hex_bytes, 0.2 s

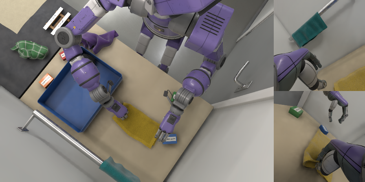R -81 1282 78, 3 99 -13, 80 -10 -59, 0, tips 17 43 121, 21 59 125, 4 55 123, -12 55 122. L 111 1169 -32, -26 84 -48, 40 54 74, 40, tips 15 -19 124, 21 -74 126, 4 -75 125, -12 -74 121. Base. Camera 1302, 0 99 15, 100 0 0

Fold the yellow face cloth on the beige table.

7F981A7B9800800800FFF80080080080080080080080080080080080080080080080080080094E800800800800800800800800800800800800800800800
